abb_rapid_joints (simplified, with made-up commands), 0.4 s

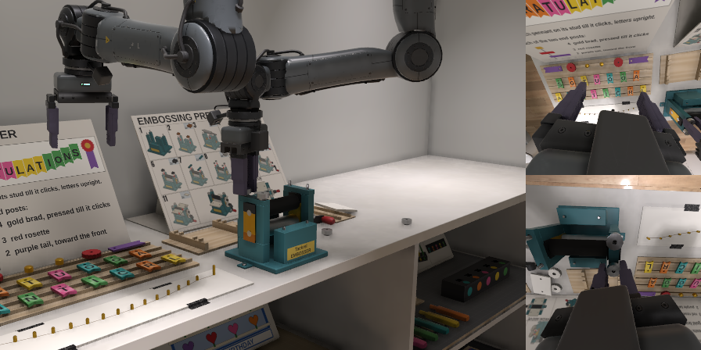R joints -6 9 -46 98 -47 -87 -99, 218 0 153, 0 0 -100, -22 98 0, 24. L joints -9 0 1 112 -2 -97 -15, 400 246 252, 10 0 -99, -29 -96 -3, 94. Torso joints 785. Base. Camera -635 790 413, 70 -69 -20, -70 -71 1
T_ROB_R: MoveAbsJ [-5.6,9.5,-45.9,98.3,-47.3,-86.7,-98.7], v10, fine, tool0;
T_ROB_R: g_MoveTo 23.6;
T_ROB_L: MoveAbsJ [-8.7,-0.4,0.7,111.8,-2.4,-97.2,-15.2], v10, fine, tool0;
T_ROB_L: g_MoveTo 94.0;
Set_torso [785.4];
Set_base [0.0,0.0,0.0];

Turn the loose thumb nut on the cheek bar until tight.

T_ROB_R: MoveAbsJ [-8.1,11.1,-48.9,100.8,-23.0,-87.1,-67.1], v30, fine, tool0;
T_ROB_R: g_MoveTo 0.0;
Set_base [0.0,0.1,0.0];
